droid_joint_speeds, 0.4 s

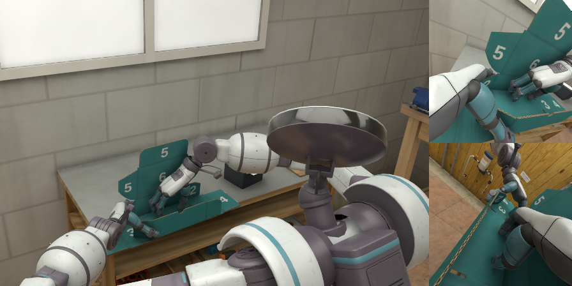R joints 110 33 -79 96 90 -56 -36, 757 46 844, 18 2 -98, -1 100 2, 60, tips 21 17 153, 30 98 155, 5 98 155. L joints 98 68 -81 115 65 -16 76, 728 159 853, 6 -82 -57, -100 -4 -4, 119, tips 20 20 146, 29 -136 147, 7 -135 153. Torso joints 328. Base. Camera -423 693 1784, 73 -51 -45, -55 -83 5

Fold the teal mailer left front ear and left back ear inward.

[0.02, 0.01, 0.01, 0.03, 0.00, -0.02, 0.03, 0.49, 0.000, 0.000, 0.000, 0.000, 0.000, 0.000, 0.000, 0.000, 0.000, 0.00, 0.00, 0.00, 0.00, -0.01, 0.00, 0.01, 0.03, -0.002, -0.018, 0.006, -0.001, 0.018, 0.006, -0.002, 0.012, 0.000, 0.000, 0.000, 0.000, 0.000]
